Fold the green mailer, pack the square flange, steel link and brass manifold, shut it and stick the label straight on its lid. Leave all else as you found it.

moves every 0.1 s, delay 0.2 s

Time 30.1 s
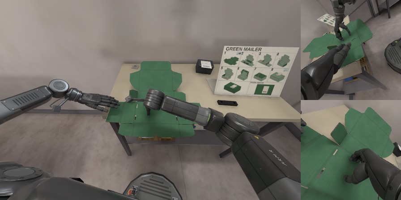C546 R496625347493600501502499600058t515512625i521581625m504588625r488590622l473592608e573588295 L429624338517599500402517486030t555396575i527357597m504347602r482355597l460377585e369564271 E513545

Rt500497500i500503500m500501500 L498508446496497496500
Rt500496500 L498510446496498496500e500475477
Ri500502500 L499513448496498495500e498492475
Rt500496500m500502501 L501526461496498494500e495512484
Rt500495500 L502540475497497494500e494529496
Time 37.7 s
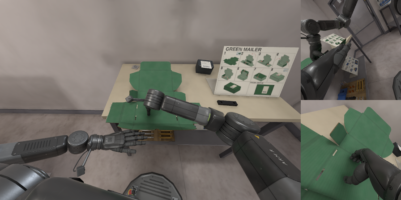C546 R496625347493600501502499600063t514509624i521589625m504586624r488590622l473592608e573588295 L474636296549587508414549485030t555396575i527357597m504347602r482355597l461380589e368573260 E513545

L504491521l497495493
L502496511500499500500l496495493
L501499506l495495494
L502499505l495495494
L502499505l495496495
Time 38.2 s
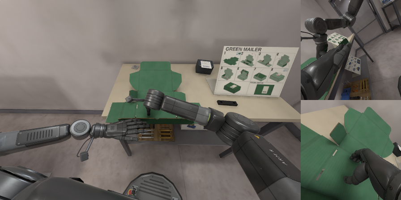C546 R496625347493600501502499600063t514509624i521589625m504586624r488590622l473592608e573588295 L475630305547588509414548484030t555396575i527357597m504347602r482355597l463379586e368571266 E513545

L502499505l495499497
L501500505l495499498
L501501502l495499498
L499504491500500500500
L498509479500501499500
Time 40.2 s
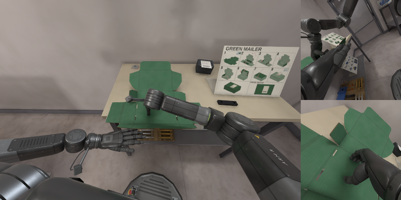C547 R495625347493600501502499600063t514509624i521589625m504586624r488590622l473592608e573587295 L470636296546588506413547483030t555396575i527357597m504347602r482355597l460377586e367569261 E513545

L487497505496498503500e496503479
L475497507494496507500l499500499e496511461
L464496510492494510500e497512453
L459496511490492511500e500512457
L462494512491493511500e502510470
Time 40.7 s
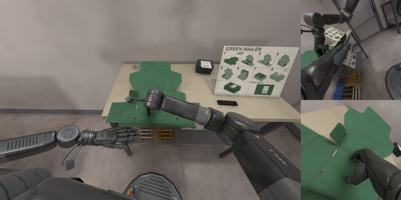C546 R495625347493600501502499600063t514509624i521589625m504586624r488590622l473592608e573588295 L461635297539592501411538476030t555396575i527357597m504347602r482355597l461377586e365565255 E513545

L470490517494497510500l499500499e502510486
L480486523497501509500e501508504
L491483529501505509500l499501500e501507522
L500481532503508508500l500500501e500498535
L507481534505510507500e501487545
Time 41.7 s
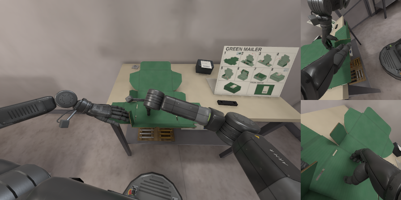C546 R496625347493600501502499600063t514509624i521589625m504586624r488590622l473592608e573588295 L448623322510600499401509489029t555396575i527357597m505348604r482355597l460377585e367559267 E513545

L509501505500504500500m499498498
L487497492500492499500
L474500478498485497500
L475506468496484496500m500500499e476566429
L481515461494484494500m500501500e488573423
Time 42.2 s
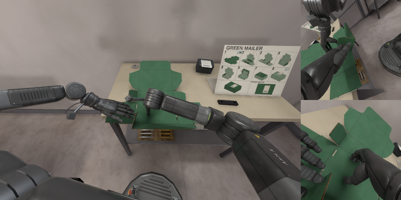C547 R495624347493600501502499600064t514508624i521589625m504585624r488590622l473592608e572587294 L450621325508600500400508495030t555396575i527357597m504345601r482355597l460377585e372547279 E513545

L486521459495485493500m500501501e500560423
L489530462499486493500e510551423
L490535469505488494500m501500501e521548423
L492538479511489496500e528542429
L493537487515490498500e531532440
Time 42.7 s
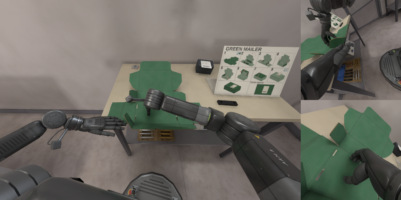C547 R496625347493600501502499600063t514509624i521589625m504586624r488590622l473592608e573587295 L442633307521598499407520469030t555396575i527357597m504346602r482355597l460377585e368579242 E513545

L494537491516491498500
L494535493516491499500
L497522496511494500500
L499508499
hold
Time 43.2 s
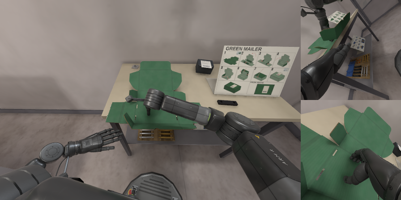C546 R496625347493600501502499600063t514510624i521589625m504587624r488590622l473592608e573587295 L438651301523593528415533460030t555396575i527357597m505346602r482355597l460377585e384596211 E513545

hold
hold
L496499517
L490498531
L488493536
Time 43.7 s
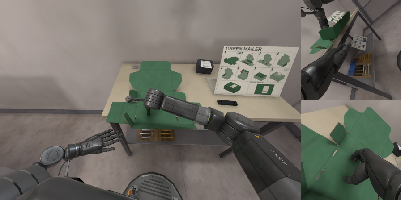C546 R495625347493600501502499600063t514510624i521589625m504587624r488590622l473592608e573587295 L438652302523593530415534461030t555396575i527357597m505346602r482355597l460377585e387597208 E513545

L491485529
L495473519500501500500
L499465512500502500500
L500463515500506500500e485487521
L500467522500509500500e483487534
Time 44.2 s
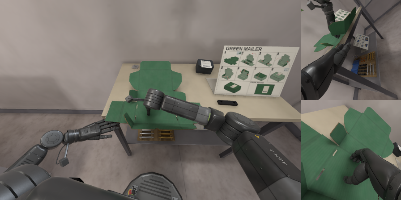C547 R496625347493600501502499600063t514509624i521589625m504586624r488590622l473592608e573587295 L433644315523593529414534462030t555396575i527357597m505346602r483355597l460378586e381599221 E513545

L504470528500511500500m499501500
L510473530500511499500m499500500
L518476530500510499500m499498498
L525481527500509500500m499496496
L532487520500508500500m499496495
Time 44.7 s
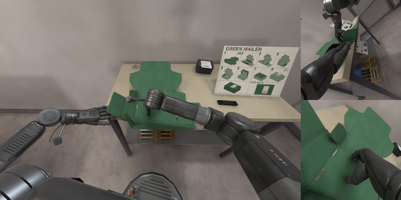C547 R496625347493600501502499600063t514509624i521589625m504586624r488590622l473592608e573587295 L435629327528593525409534477028t555396575i527357597m505350606r482355597l460378586e374593238 E513545

L538495511500506500500m498498497e498487536
L541499505500504500500m497499498
L536501502m497502502
L505501501497500500500
L473501500493500500500
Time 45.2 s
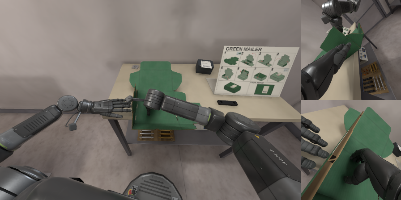C546 R496625347493600501502499600063t514509624i521589625m504586624r488590622l473592608e573587295 L453624334532592522407535488032t555396575i527357597m505343597r482355597l460378586e372586259 E513545

L454500500490501499500m497502503
R502506499 L451497502487501499500e495491494
R502496499 L454492504485500498500m497504504e495485503
R502484499 L457488505484500498500m501503503
R502473499t500498500 L459487504483500498500m502501501
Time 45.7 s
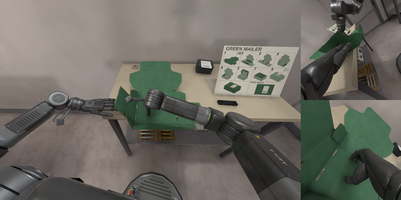C547 R496625347493600501502499600064t514508624i521589625m504587624r488590622l473592608e573587295 L437623333535594507408535484031t555396575i527357597m503345600r482355597l460378586e371585258 E513545

R501471499t500498500i500501500 L464487503484500499500
R501481498 L476490501489500500500
R501492499 L491495500
hold
hold
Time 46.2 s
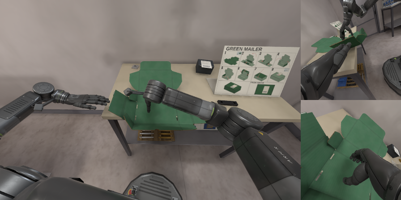C547 R496615346493600500502500600070t515504624i521589625m504589625r488590622l473592608e573583296 L421619334538591485409533475030t555396575i527357597m504347602r482355597l460378586e370577263 E513545

hold
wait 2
L501499498
hold
L501499498
hold
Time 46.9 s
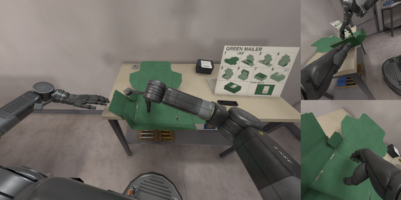C547 R496615346493600500502500600070t515504624i521589625m504589625r488590622l473592608e573583296 L420619334537592485409533475030t555396575i527357597m504347602r482355597l460378586e369577263 E513545

hold
hold
Lt504502500i499500500
Lt524521508i498503503m500503502r500501501
Lt529553525i496508507m500507504r502504503l502499499
Lt508584537i495509508m500517506r503506504l505498499
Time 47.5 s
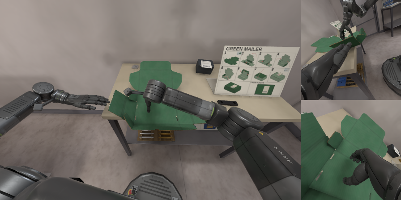C547 R496615346493600500502500600070t515504624i521589625m504589625r488590622l473592608e573583296 L420619334537592485409533475031t558398575i526357597m504347602r482355597l460378586e369577263 E513545

Lt464599530i496509506m500517503r504510505l508498499
Lt436584510m500510500r503507502l507499499
Lt448552493m500505499
Lt471525489r501503501
Lt489510491l501498498
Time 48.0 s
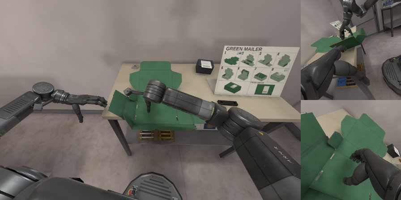C547 R496615346493600500502500600070t515504624i521589625m504589625r488590622l473592608e573583296 L420619334537592485409533475096t534520616i521370607m504367608r487367603l468376585e369577263 E513545

Lt495504496
R501493497501500500500t500505500i500495500m500495500r500495500l500495501 L503498503497497499500t498496504i500505505m500506506r500506505l502505505
R502483494502500500500 L506496511492493497500t499491507m500510509l501504505
R504480487504500499500t500505500i500495500m500495500r500495500l500495500 L508495517487490496500t500493506i500506505m500505504r500505504l501503504
R507487478507500499500t500503500i500499500m500499500r500497500 L508494519486489496500t500498502i500507505m500505504r500505504l501503503
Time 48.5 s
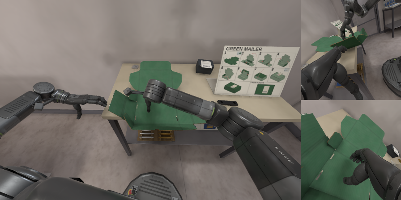C547 R496613346493600501502499600065t515507624i521587625m504586625r488587622l473588609e573583296 L421618335539591483410533472096t515534610i521372610m504373611r488372607l471379588e369577264 E513545

R509494471509500498500t501512500i500494500m500497500e513499497 L509495519486488496500t500500501r500505504l501503503
R510498468509500498500t500502500i500499500m500499500 L510494518486488496500t500499500
R509499468509500498500t501508499i500494499m500496499 L509494518486488496500t500497501
R508500468509500498500t500496500i500501500m499500500 L509495518486489496500t500499500i500502501m500501500
R509501468509499498500m500501500 L509495518486489496500t500501500i501500500m500500499
